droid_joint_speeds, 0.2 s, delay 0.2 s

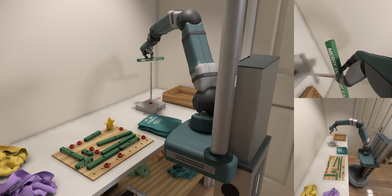R joints 33 26 79 25 -44, 630 -388 1101, 4 -52 -85, 100 1 4, 7, tips 15 31 124, 15 61 126, 7 45 63. Torso joints 569. Base. Camera -283 837 1371, 57 -75 -33, -80 -61 0

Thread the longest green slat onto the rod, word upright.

[-0.01, 0.00, 0.03, -0.02, -0.12, 1.00, 0.000, 0.000, 0.000, 0.000, 0.000, 0.000, 0.000, 0.000, 0.000, 0.000, 0.000, 0.000, 0.00]
